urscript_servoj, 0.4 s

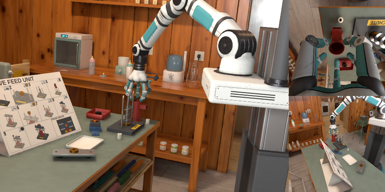R joints 51 56 79 0 45 -71, 459 -486 130, 0 1 -100, 94 35 0, 63, tips 0 -40 147, 38 -12 147, 23 32 147, -23 32 147, -38 -12 147. Torso joints 810. Camera 312 1421 565, 6 -97 -22, -99 -7 8
servoj([0.8852, 0.9796, 1.3784, 0.0084, 0.7849, -1.2466])
rq_move(153)
set_thumb([0.000, -0.040, 0.147])
set_index([0.038, -0.012, 0.147])
set_middle([0.023, 0.032, 0.147])
set_ring([-0.023, 0.032, 0.147])
set_little([-0.038, -0.012, 0.147])
set_torso([0.810])

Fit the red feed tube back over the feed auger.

servoj([0.8849, 0.9919, 1.3762, 0.0081, 0.7737, -1.2464])
rq_move(152)
set_little([-0.038, -0.012, 0.146])
